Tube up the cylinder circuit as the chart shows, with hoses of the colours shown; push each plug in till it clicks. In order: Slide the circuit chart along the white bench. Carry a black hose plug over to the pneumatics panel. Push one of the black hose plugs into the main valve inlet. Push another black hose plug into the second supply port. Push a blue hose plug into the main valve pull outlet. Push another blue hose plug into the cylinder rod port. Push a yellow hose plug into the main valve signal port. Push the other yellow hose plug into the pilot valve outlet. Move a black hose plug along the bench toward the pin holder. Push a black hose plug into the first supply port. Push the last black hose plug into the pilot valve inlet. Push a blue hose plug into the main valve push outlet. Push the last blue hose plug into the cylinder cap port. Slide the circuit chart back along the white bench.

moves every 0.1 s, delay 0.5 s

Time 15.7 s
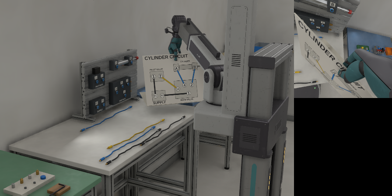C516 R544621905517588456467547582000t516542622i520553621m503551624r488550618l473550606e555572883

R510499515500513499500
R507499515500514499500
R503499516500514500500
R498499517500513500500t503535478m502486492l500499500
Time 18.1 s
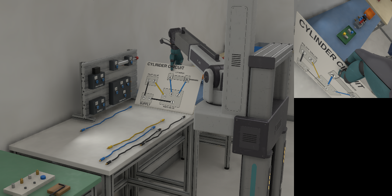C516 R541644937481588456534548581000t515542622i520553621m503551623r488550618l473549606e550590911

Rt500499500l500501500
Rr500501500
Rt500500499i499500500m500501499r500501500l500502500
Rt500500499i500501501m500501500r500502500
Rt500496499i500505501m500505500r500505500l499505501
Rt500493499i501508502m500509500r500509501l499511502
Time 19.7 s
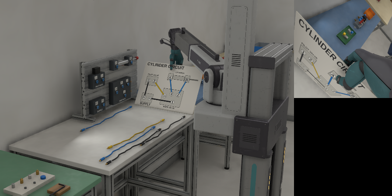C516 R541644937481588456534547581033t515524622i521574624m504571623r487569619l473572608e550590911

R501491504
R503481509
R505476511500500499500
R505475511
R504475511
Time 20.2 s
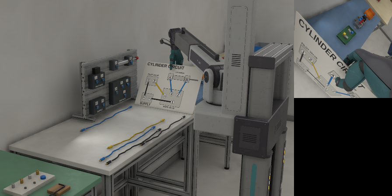C516 R541644937481588456534547581040t515520622i521575623m504575623r487575620l472577607e550590911

R504478510
R502487506
hold
hold
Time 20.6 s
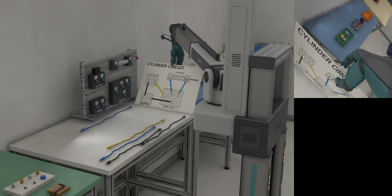C516 R543636941482588457535547581040t515520622i521575623m504575623r487575620l472577607e551584914

hold
Ri500502500m500499500
Rt500493501i499509500m500491497r500495499l500499500
Rt500483502i497519499m500482491r501481492l502488500
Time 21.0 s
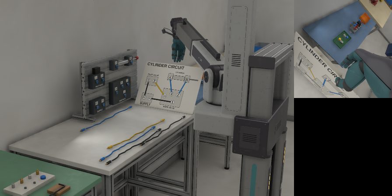C516 R545628944482588457535547581040t515520622i521575623m504575623r487575620l472577607e553576918

Rt500475501i495524497m502468475r502464476l506469491
Rt500477499i496520495m502473471r503464466l508463476
Rt500485498m502482478r503476471l506471467
Rm501493490r501491485l504485474
Rm500496493r501498496l502496488
Rr500499497l502499497
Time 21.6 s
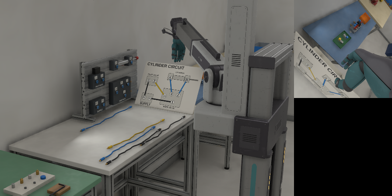C516 R545628944482588456535547581047t515514623i520584623m504567620r488569618l473574608e553576918

R505498496501503500500t500504500i499497501r501498494l502498495
R515495490503507500500t500508500i499494502
R522492485504511500500t500511500i499491502r500499496
R525491483504512500500t500510500i500490503l500500499
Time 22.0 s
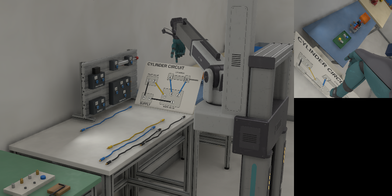C516 R545628944482588456535547581065t515491622i516603619m506539592r491533584l480535578e553576918

R525492483504512500500t500510494i500490498
R522493484503511499500t500512488i500491495
R515495489502508499500t500510487i500491489
R506497496501504499500t501509490i501491486
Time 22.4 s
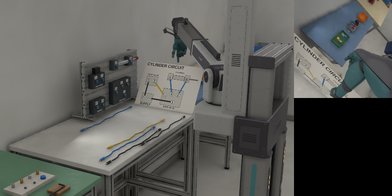C516 R548627942480589459539545580060t515494622i515601619m506537587r492531580l482532572e556576915

Rt502508493i502490489
Rt502509495i502490494
Rt501510497i501490498
Rt500504499i500498499r500500499
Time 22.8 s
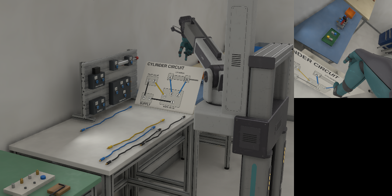C516 R559624935473591469553541574039t515508617i515588620m506537587r491531578l482532570e564574904

Rt500510497i501491496m501499497r500499497l501500498
Rt500501500i500497500m501500500r500500499l501500500
Rt500502500
Rt501503499i501494499m500500499r500500499l501500500
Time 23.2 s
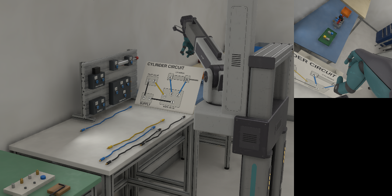C516 R561623934473592471556540573022t517520606i517576606m506537587r491531578l482532570e565573902

Rt500499500i500500501m499500501r500500501l500500501 B500507500
Rt500502499i500496499m499500500r500500499 B501519500
R497498496500500500500t500497501i500503501m500500501r500500501 B501532500
Ri500502500 B501543500
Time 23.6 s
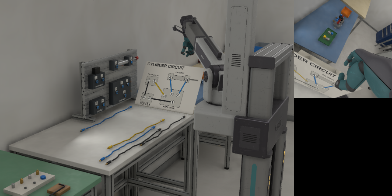C516 R561623934473592471556540573008t517529603i518568604m507536585r491531577l482532569e565573902

Rt500498501 B502551500
B502557500
B502561500
Rr500500499 B502562500
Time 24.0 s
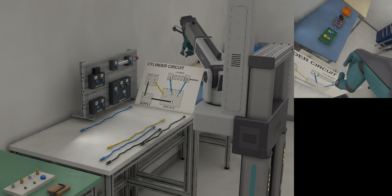C516 R559623932473592471556540573008t517528603i518566605m506536586r491531578l482532570e563573899

B501561500
B501556500
B502548500
B501540500
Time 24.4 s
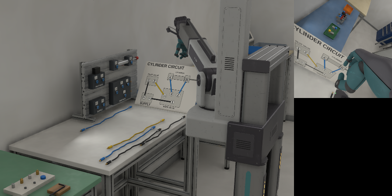C516 R548623912473592471556540573010t518527604i518568605m507536586r491531579l482532570e553573880

B500528500
B500515500
hold
hold
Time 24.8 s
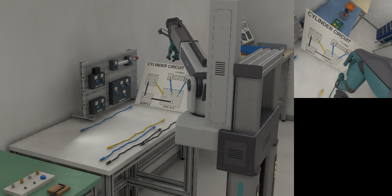C516 R535623888473592471556540573010t517527604i518568605m507536586r491531578l482532570e540573857

hold
hold
R501507497502505500500
R503516496503510499500
